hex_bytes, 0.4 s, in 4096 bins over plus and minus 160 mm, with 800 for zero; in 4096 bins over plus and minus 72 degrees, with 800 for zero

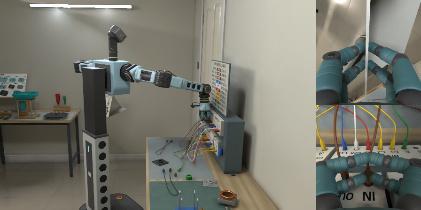R 311 489 1778, 6 100 0, -3 0 100, 0, tips 19 -5 109, 19 7 109, -19 10 108, -19 -10 108. L -471 353 2551, -20 97 -15, 78 25 58, 0, tips 19 4 129, 19 -9 129, -19 -9 130, -19 3 129. Base. Camera 713, 0 21 98, 100 -1 0

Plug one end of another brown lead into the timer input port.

84D7FF7FC800800800EF980073883C8008D385880089F84D80075F84D7F780C7FB800800800FFF800800800800800800800800800800800800800800800
